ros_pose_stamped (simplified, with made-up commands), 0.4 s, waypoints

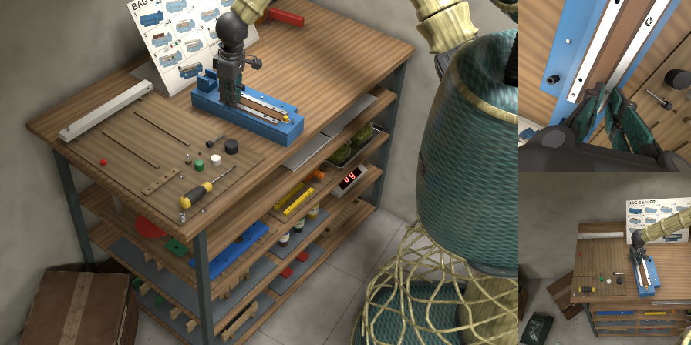R 659 -397 82, 5 -2 -100, 39 92 0, 15. Base. Camera 601 1130 1276, -1 -71 -70, -100 1 0
pose: {position: {x: 0.6591, y: -0.3967, z: 0.0818}, orientation: {x: 0.199, y: 0.980, z: -0.006, w: 0.025}}
gripper: {position: 0.0145}
base: {forward: 0.0000, left: 0.0000, turn_left: 0.000}

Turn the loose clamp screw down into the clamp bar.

pose: {position: {x: 0.6588, y: -0.3898, z: 0.0812}, orientation: {x: -0.235, y: 0.972, z: 0.004, w: 0.025}}
